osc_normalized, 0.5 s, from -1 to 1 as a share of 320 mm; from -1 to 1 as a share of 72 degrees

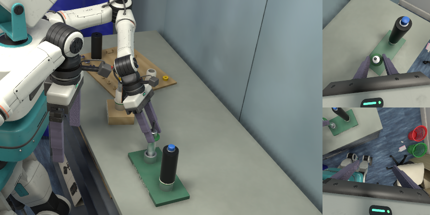R 300 -279 1152, 0 0 -100, 0 -100 0, 128. L 478 122 892, 44 -11 -89, -25 -97 0, 48. Base. Camera 557 -1138 1864, -4 83 -56, 99 12 10

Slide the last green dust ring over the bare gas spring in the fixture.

[0.000, 0.000, 0.000, 0.000, 0.000, 0.000, -1.00, 0.001, 0.000, -0.191, 0.000, 0.000, 0.000, 0.38, 0.000, 0.000, 0.000]
